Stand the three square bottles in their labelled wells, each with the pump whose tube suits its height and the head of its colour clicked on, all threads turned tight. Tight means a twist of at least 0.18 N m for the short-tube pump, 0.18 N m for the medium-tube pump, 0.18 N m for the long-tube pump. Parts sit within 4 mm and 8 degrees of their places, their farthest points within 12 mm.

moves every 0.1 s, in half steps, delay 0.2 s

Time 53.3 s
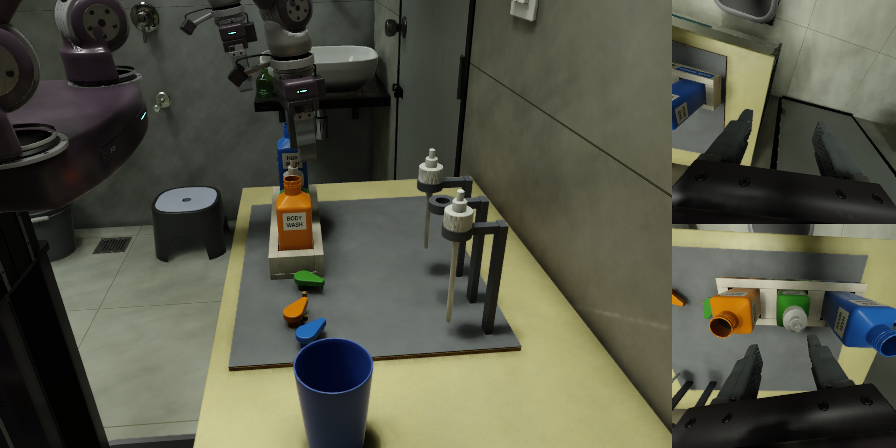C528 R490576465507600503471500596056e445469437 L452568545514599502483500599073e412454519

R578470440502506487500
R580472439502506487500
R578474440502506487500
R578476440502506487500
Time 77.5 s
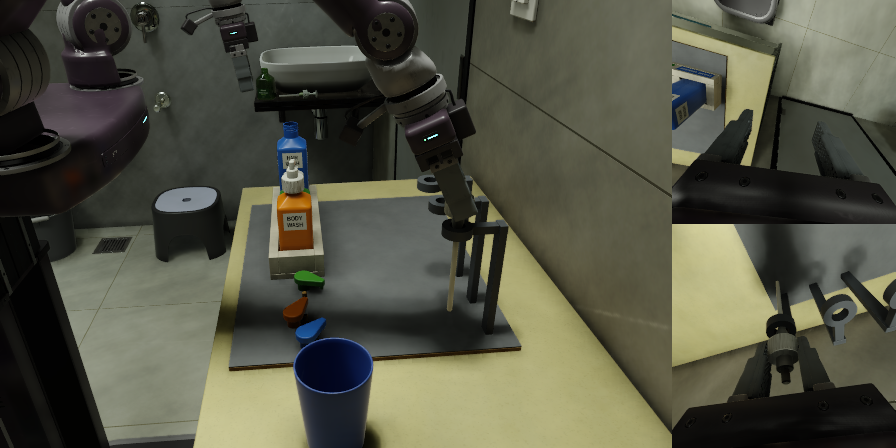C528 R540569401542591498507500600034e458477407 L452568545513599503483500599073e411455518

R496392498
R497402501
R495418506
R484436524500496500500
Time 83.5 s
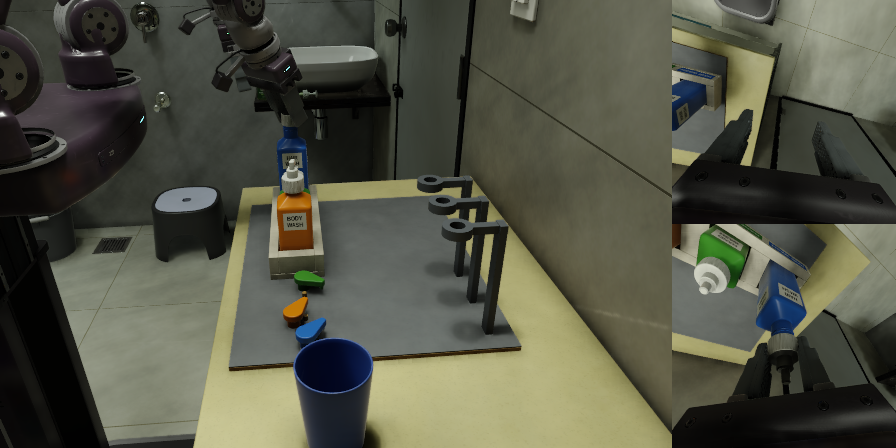C528 R481573496528591530427499569034e433470444 L451568545514599503483500599073e411455518

R498502495
R500492496
R500484496
R499486497
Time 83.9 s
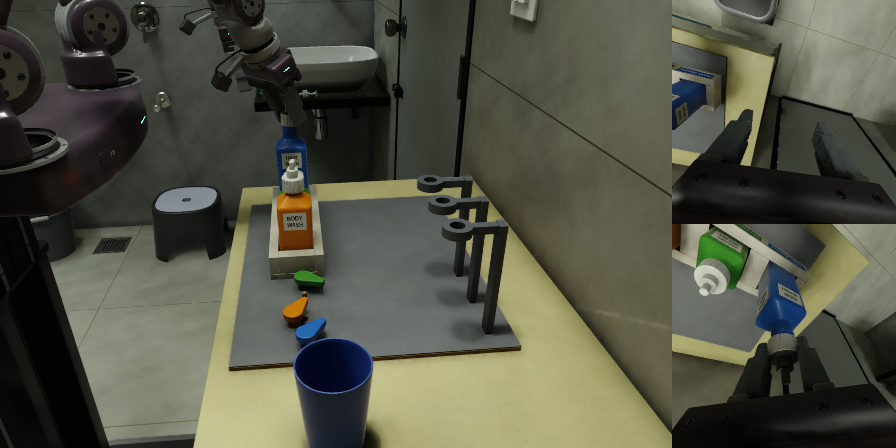C528 R480573496527591530427499569034e432469444 L452568545514599502483500599073e411455518

hold
hold
hold
R499498502491500509500
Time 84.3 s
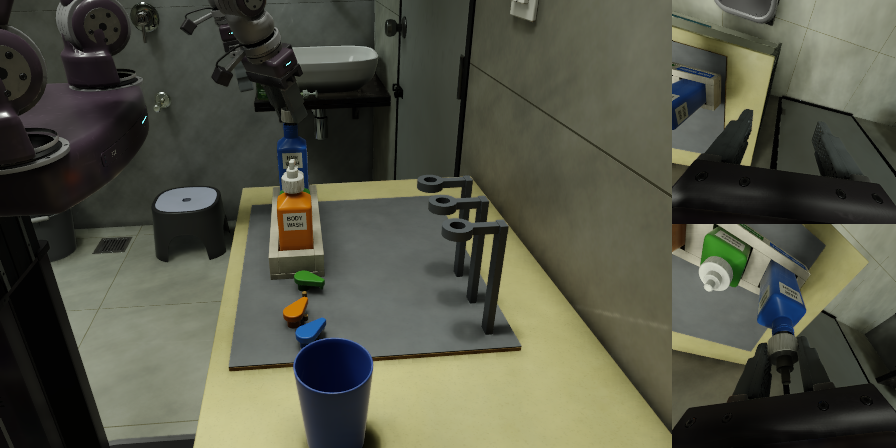C528 R481571495527592529427500569034e432468443 L452568545514599502483500599073e411455518

R501500503483500516500
R500506500488500512500
R498512499496500505500
R495508496
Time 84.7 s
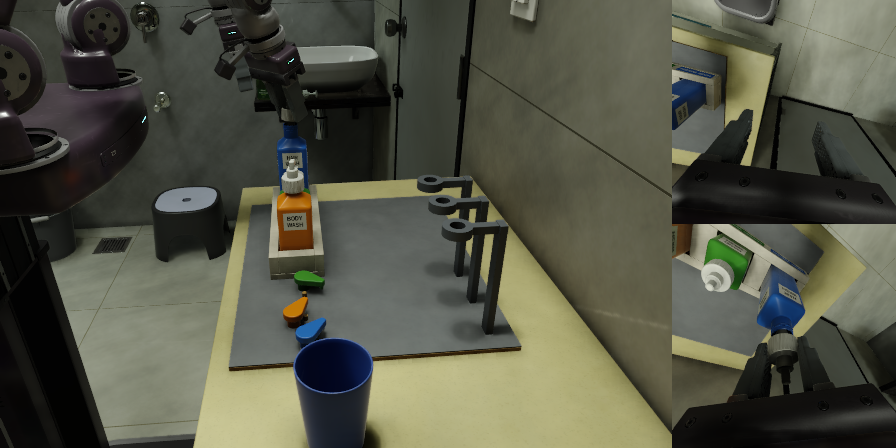C528 R481571496520595522427500569034e434470446 L452568545514599502483500599073e411455518

R493502492
R492500489
R491502491
R494504495502500496500
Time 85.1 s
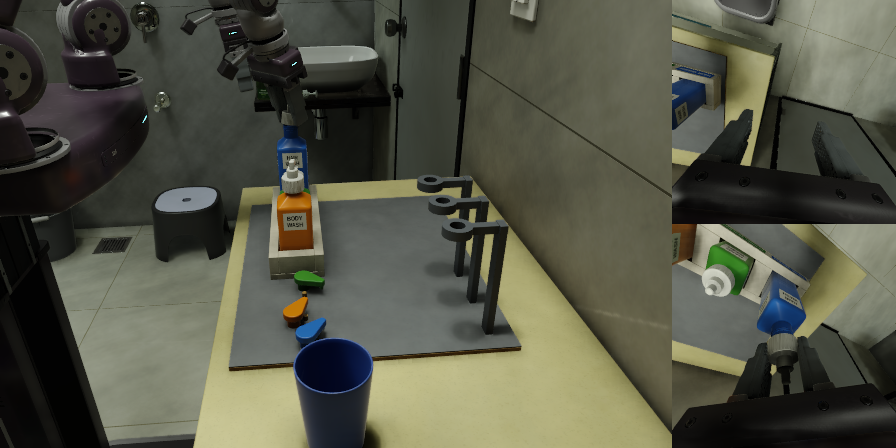C528 R480573495519596521427499569034e434470446 L452568545513599502483500599073e411455518

R497506496505500494500
R502506501511500490500
R504506502512500488500
R500508500509500491500
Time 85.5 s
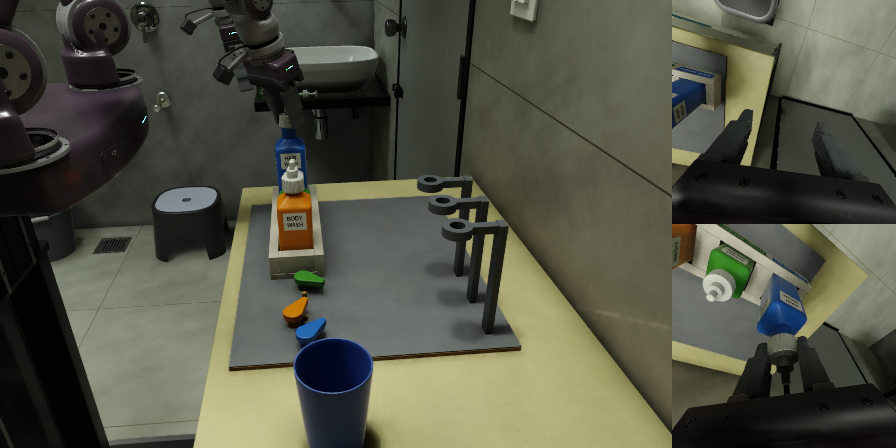C528 R480574495522595523427500569034e433470445 L452568545513599502483500599073e411455518

R498508499
R499504497503500499500
hold
hold
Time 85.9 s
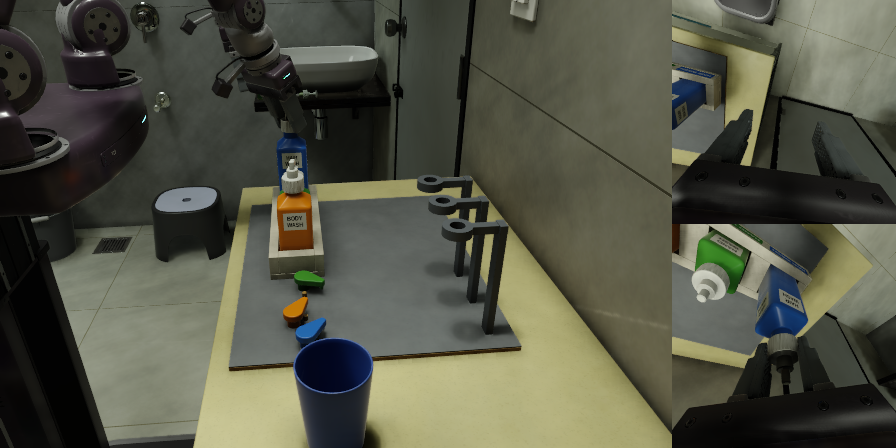C528 R480577495528591529427500569034e433471445 L452568545514599502483500599073e411455518

hold
R498500499500500500512
hold
hold
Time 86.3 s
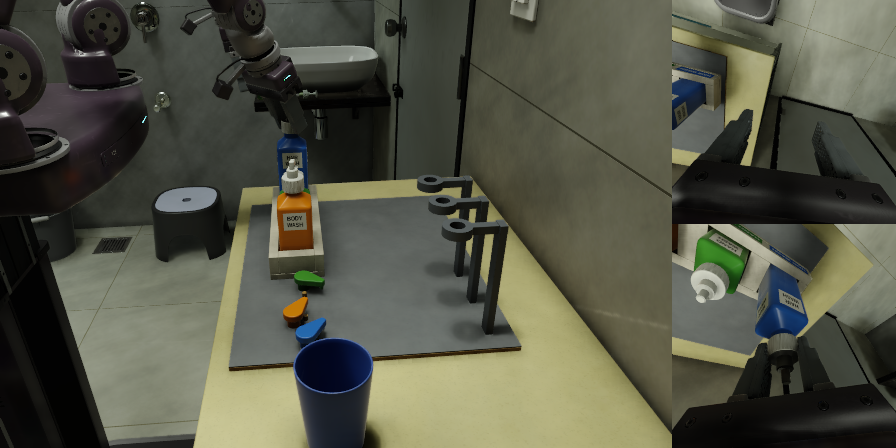C528 R480577495528591530427500569034e433471445 L452568545513599502483500599073e411455518

hold
R497498496493480497500
R497498496477448493500
R497500496464424492500
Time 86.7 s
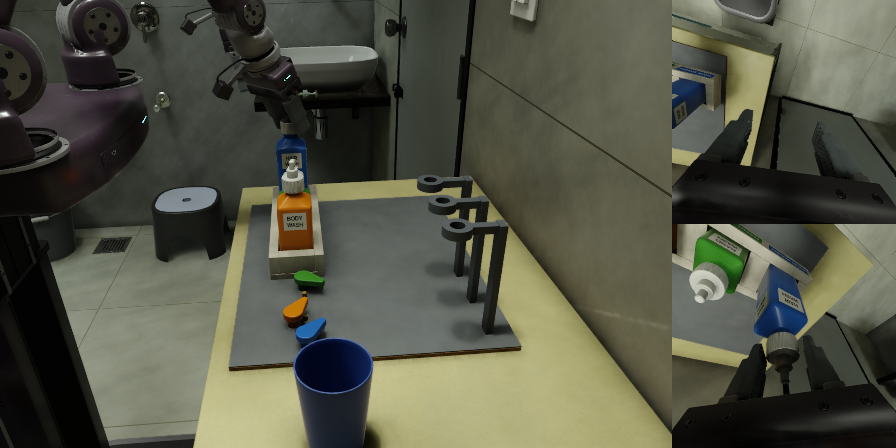C528 R480577496527592529423502564046e434471445 L452568545514599502483500599073e411455518

R497502496461412493500
R497500496464406496500
R495500496467404500500
R496500494471404501500
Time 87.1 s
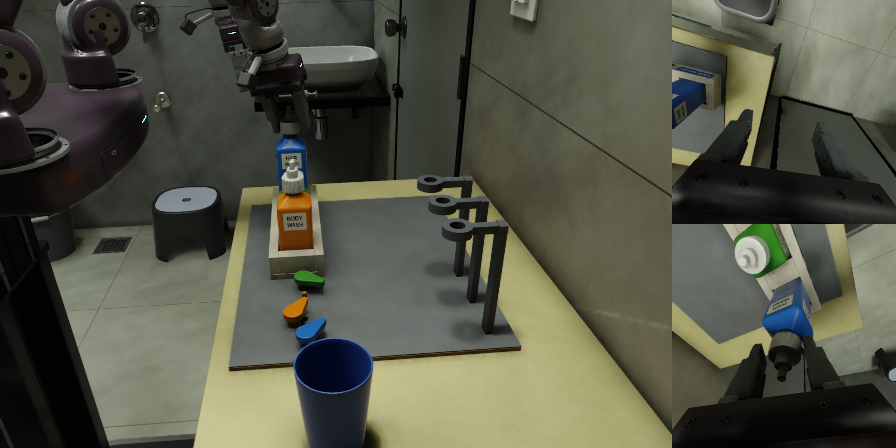C528 R480577495516597517401516502046e436473448 L452568545514599502483500599073e411455518

R496498494473402505500
R495498496477408507500
R497500496483420507500
R497498496490444506500
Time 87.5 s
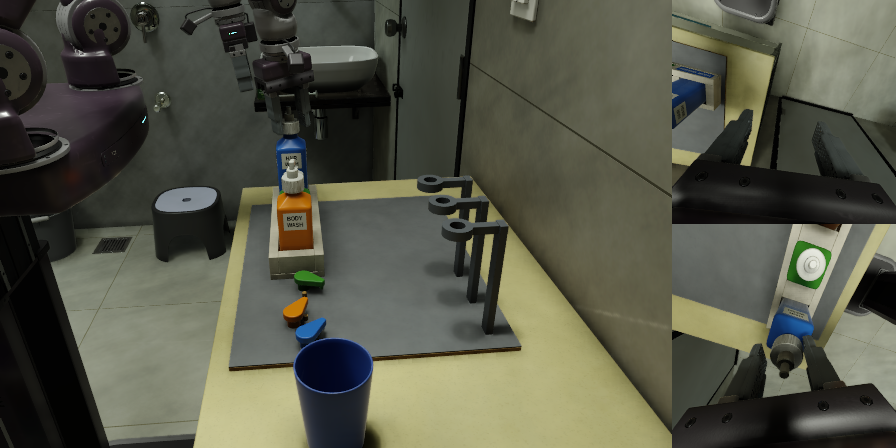C528 R480577495504600504426505433046e440477452 L452568545514599502483500599073e411455518

R497498496496476503500
hold
hold
hold
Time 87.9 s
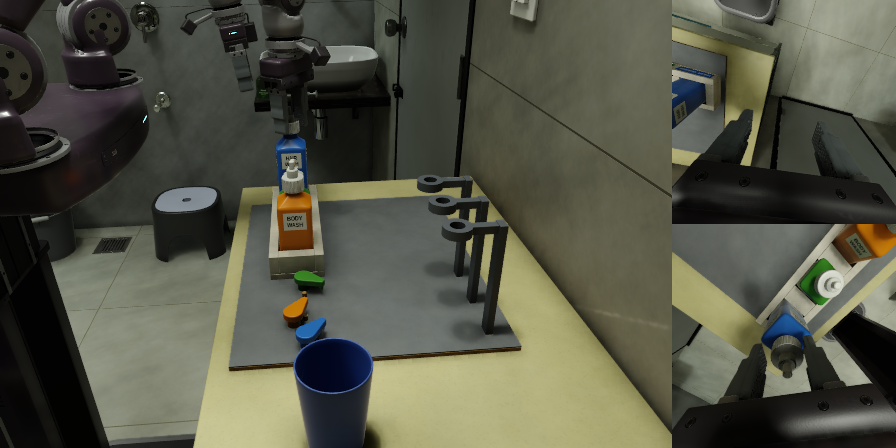C528 R479577494500600500446500416046e441479453 L452568545513599502483500599073e411455518

R497498496
R496498494500500500483
hold
hold
hold
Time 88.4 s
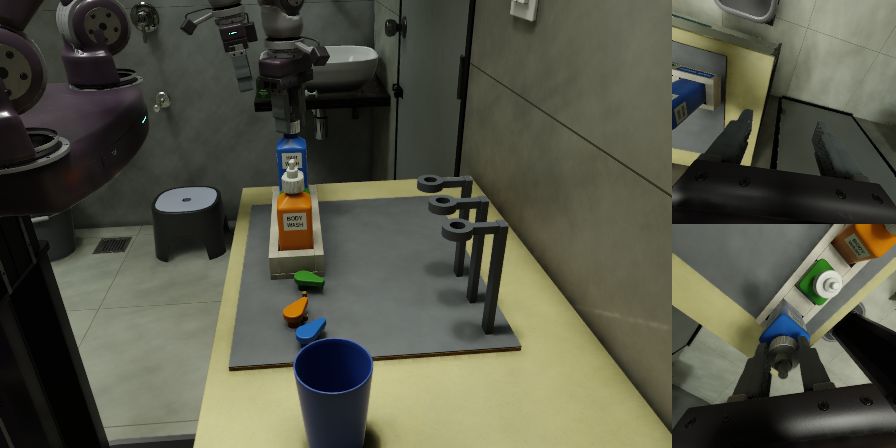C528 R479577494500600500446500416034e441478453 L452568545513599502483500599073e411455518

R499498497500508500500
R499500497500544500490
R497500496500582500500
R497500496499600502500
R496500498501604503500
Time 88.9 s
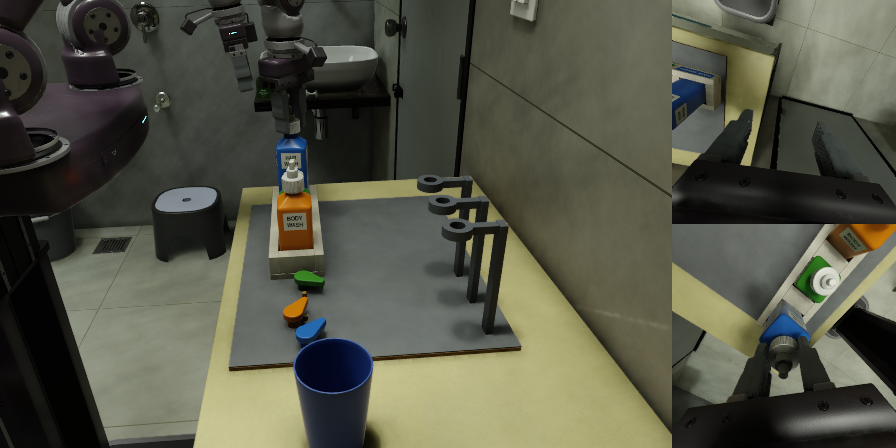C528 R479577494500600500434500425034e441478453 L452568545513599502483500599073e411455518

R496500498502604501500
R496500498502602501500
R496500498504602502500
R498500499504602502500
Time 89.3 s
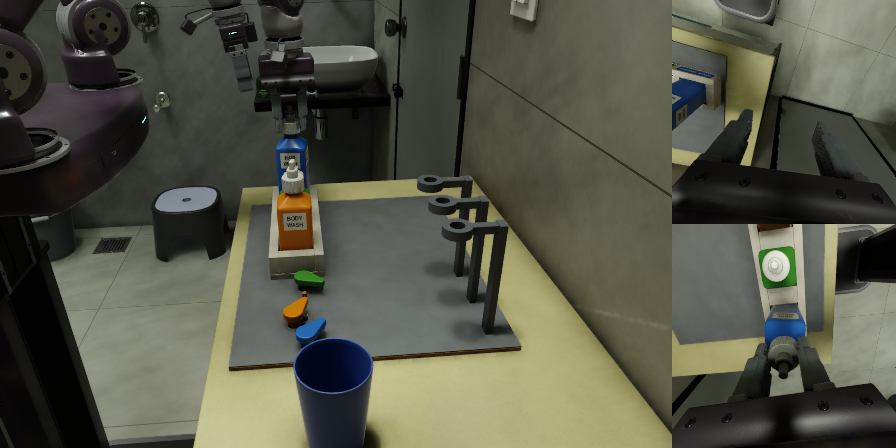C528 R479577494501600499400501494034e441478453 L452568545513599502483500599073e411455518

R498500499504602502500
R498500499504604502500
R498500499504604500500
R498500499504602500500
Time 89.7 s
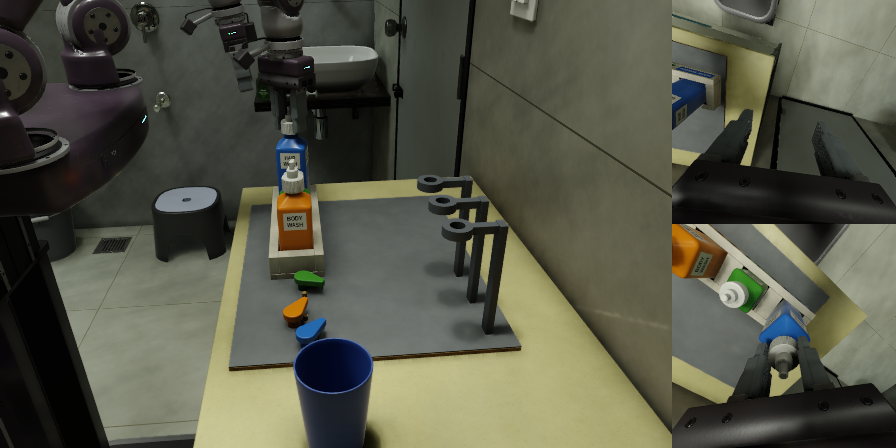C528 R479577494500600499425501566034e441479453 L452568545514599502483500599073e411455518

R500500500504602500500
R500500500504604500500
R500500500505602498500
R500500500505602498500
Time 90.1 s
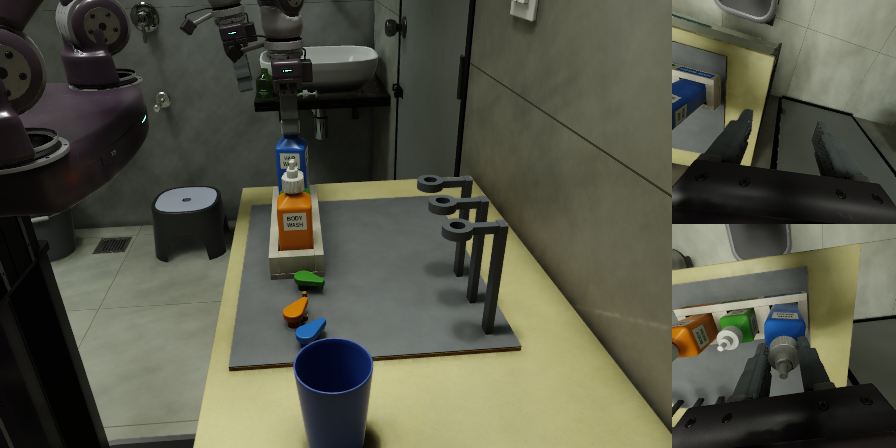C528 R479577494500600499505501600034e441479453 L452568545514599502483500599073e411455518

R500500500504602497500
R502500501504604497500
R503500499504604497500
R503500499504604495500
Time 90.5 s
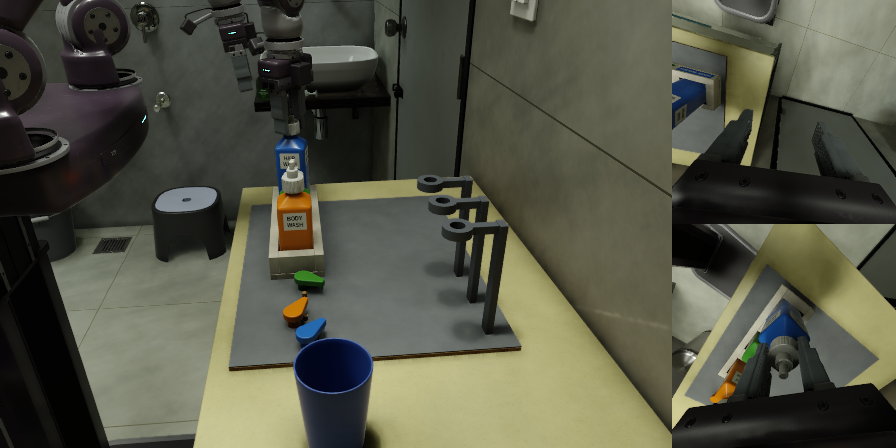C528 R479577494500600499574501567034e441479453 L452568545514599502483500599073e411455518

R501500498503604495500
R501500498502598496500
R504500497502582496500
R504500497502560496512
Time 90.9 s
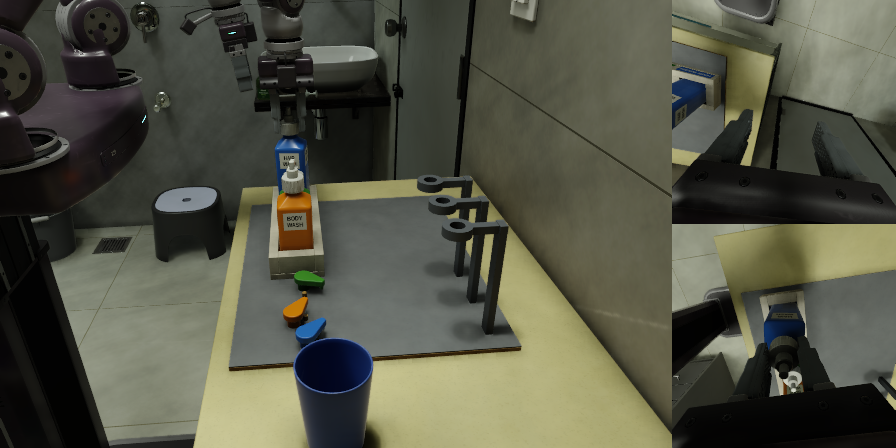C528 R479577494500600499600500503034e441479453 L452568545514599502483500599073e411455518

R502498496500532496500
hold
hold
R498498499501492498500
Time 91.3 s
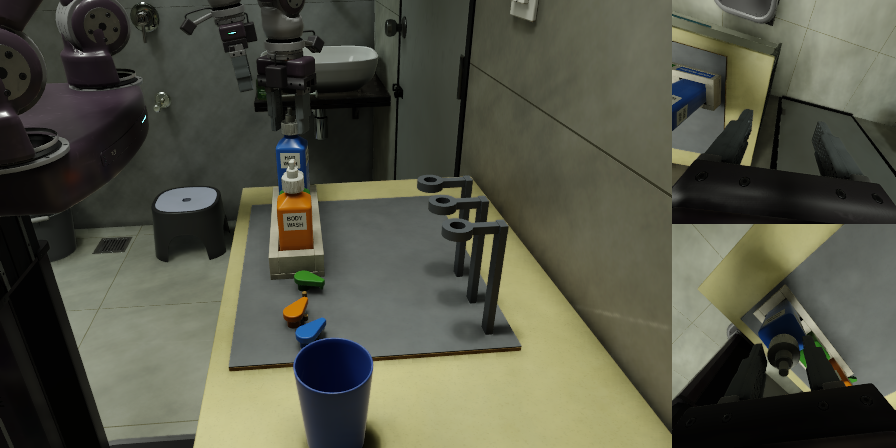C528 R479578494500600500591500458046e441479453 L452568545514599502483500599073e411455518

R496498498500454500500
R497498496498414499500
R499498497499398497500
R499498497498396499500
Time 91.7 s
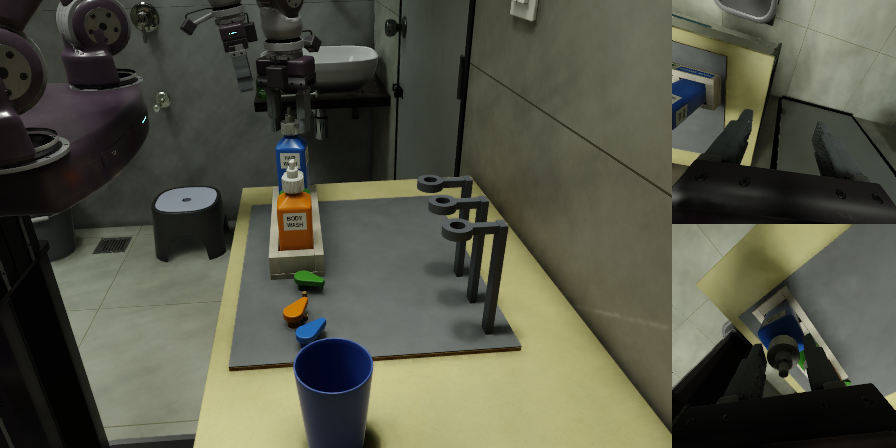C528 R479578494501600500596499472046e441479453 L452568545513599502483500599073e411455518

R499498497498394499500
R498498499500394500500
R496498498500394500500
R497498496498396499500
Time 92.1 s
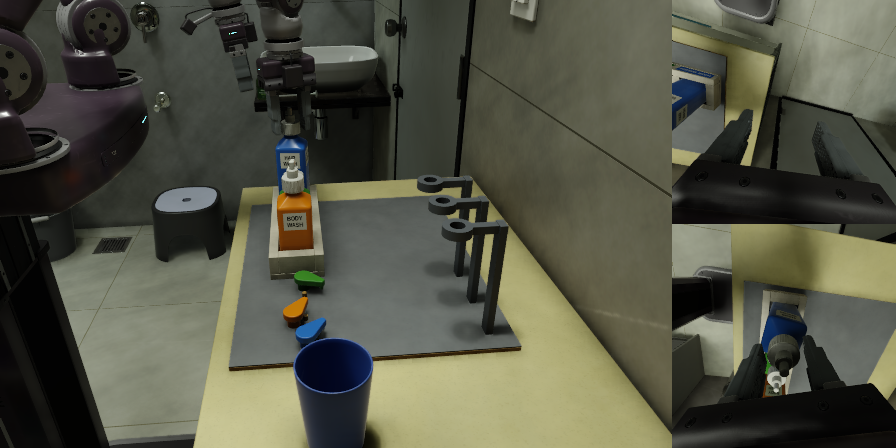C528 R479578494501600500587499549046e441478453 L452568545513599502483500599073e411455518

R497498496498396499500
R498498499498394499500
R498500499498394499500
R497500496500394500500
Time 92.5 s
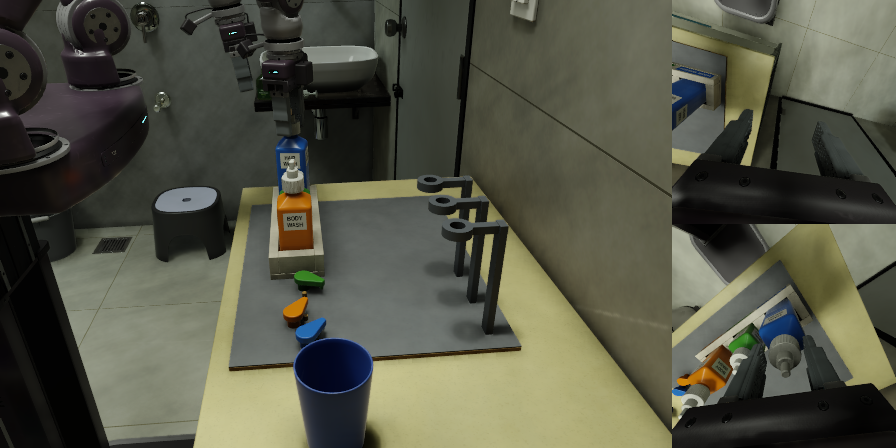C528 R479578494501600500524499597046e441478453 L452568545513599502483500599073e411455518

R497498496500394500500
R499496497498396499500
R499498497498394499500
R498498499498398499500
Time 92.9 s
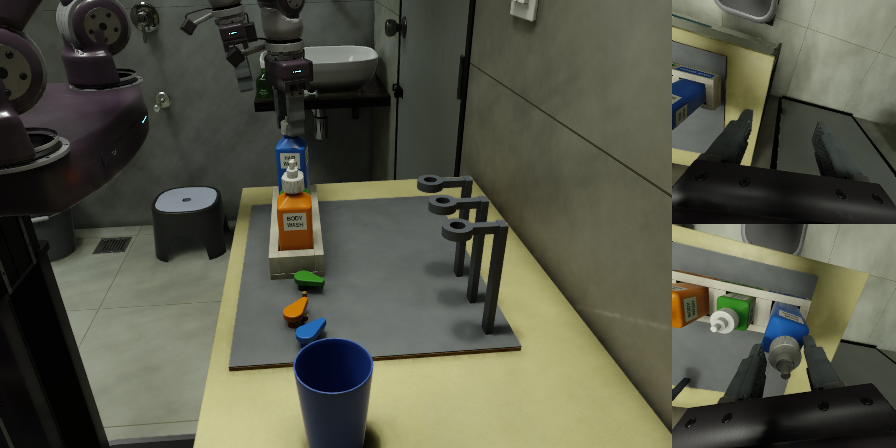C528 R479578494500600501445499584046e441479453 L452568545513599502483500599073e411455518

R498498499499420497500
R497498496501446498500
R497498496500474500500
hold
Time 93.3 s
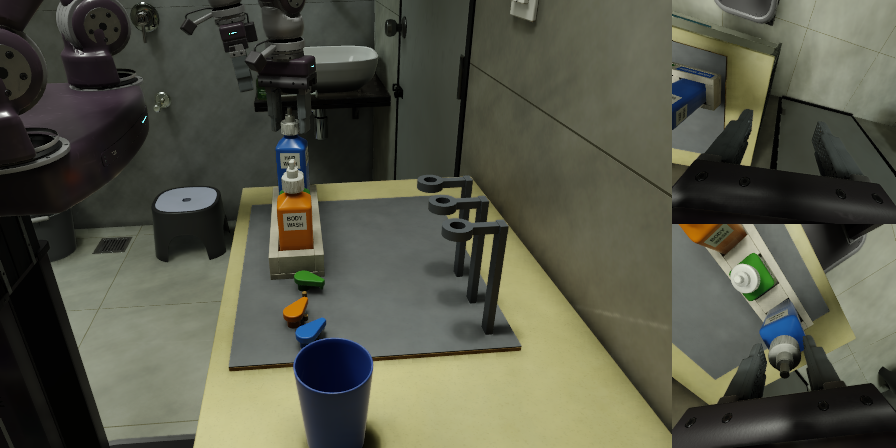C528 R479578494500600500403500526046e441479453 L452568545513599502483500599073e411455518

R498498499500500500500
hold
R497498496500500500483
hold
hold
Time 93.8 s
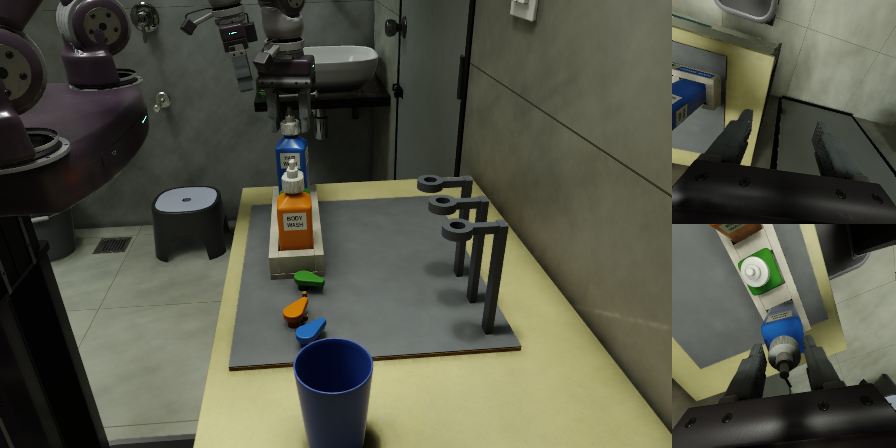C528 R479578494500600500401500514046e441479453 L452568545513599502483500599073e411455518

R498500499500500500491
R498500499500508500500
R499500497502542501500
R499500497502578501500
